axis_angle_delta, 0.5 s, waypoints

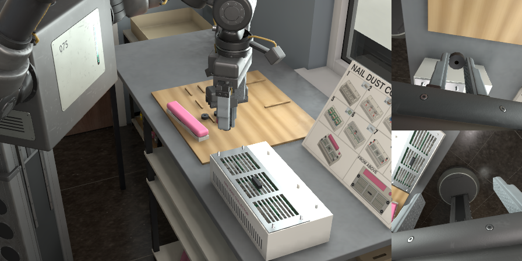R 518 -99 434, 0 0 -100, 0 -100 0, 110. L 400 302 135, 0 1 -100, 81 59 0, 25. Base. Camera 752 -1014 988, -27 80 -54, 95 31 -1

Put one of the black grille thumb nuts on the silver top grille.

right position: 0.0 0.0 0.1
left position: 0.7 -10.0 0.4; rotation: -0.30 -0.05 -0.95 1.2; gripper: 0.0
base: 0.0 0.0 0.0
